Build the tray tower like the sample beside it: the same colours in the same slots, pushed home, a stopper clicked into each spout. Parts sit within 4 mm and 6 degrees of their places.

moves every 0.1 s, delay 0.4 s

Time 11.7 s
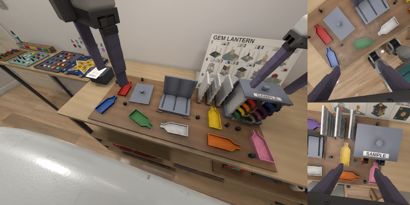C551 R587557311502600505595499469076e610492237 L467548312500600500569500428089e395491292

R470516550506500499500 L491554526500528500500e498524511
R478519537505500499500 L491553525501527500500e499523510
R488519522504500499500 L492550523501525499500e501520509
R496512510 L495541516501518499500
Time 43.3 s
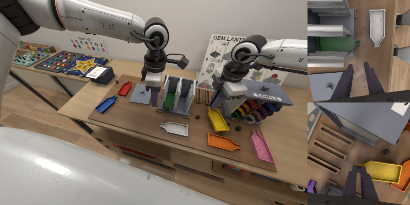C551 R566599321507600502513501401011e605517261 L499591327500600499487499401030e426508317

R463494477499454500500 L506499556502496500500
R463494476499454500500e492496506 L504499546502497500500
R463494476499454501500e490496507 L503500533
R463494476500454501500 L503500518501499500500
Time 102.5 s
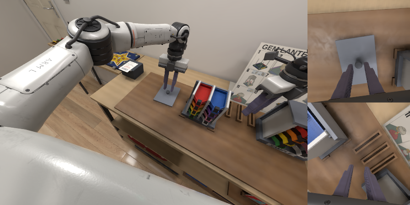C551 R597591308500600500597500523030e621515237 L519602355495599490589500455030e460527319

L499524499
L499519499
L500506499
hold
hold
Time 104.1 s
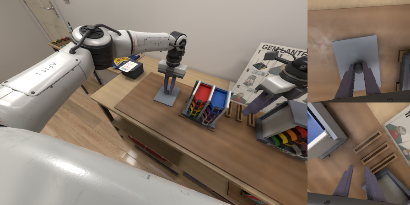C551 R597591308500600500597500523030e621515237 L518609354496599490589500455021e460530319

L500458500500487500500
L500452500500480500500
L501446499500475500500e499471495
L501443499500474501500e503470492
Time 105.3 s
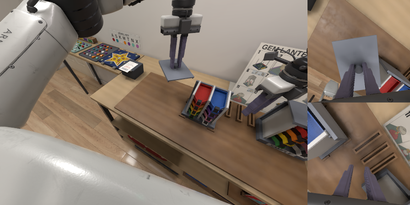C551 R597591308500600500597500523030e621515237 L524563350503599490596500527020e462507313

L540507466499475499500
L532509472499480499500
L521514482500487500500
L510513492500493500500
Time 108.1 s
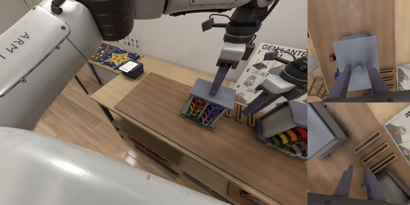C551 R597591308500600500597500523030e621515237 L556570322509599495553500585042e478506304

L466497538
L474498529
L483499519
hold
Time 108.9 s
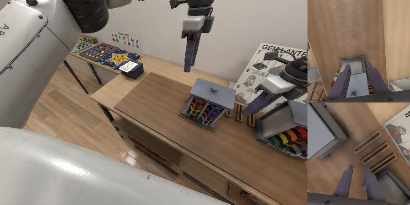C551 R597591308500600500597500523030e621515237 L535562346509599494553500585042e466505311

hold
hold
hold
hold
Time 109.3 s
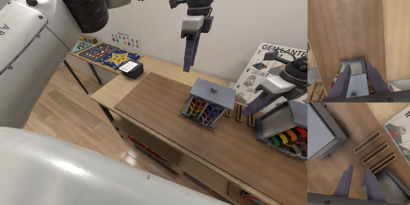C551 R597591308500600500597500523030e621515237 L535562347509599494553500585042e466505311

hold
hold
hold
hold
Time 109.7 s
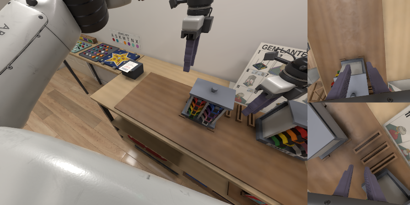C551 R597591308500600500597500523030e621515237 L535562347509599495553500585042e466505311

done
